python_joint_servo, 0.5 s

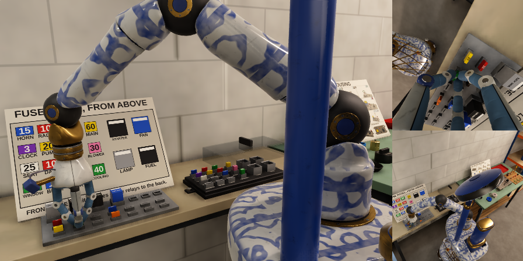R joints -67 46 -4 85 4 49 51, 291 482 35, 0 -1 -100, 98 19 0, 4, tips 0 -12 147, 7 5 146, -8 6 146. Torso joints 524. Base. Camera -384 394 376, 94 -27 -22, -29 -96 -3
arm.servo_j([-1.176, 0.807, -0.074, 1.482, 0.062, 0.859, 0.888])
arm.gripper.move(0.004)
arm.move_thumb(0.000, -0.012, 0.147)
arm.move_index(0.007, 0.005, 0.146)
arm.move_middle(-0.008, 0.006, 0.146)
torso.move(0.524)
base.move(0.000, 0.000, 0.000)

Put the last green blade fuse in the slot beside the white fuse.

arm.servo_j([-1.177, 0.782, -0.075, 1.485, 0.061, 0.882, 0.889])
arm.gripper.move(0.001)
arm.move_thumb(0.000, 0.006, 0.137)
arm.move_index(-0.009, -0.008, 0.134)
arm.move_middle(0.006, -0.005, 0.135)
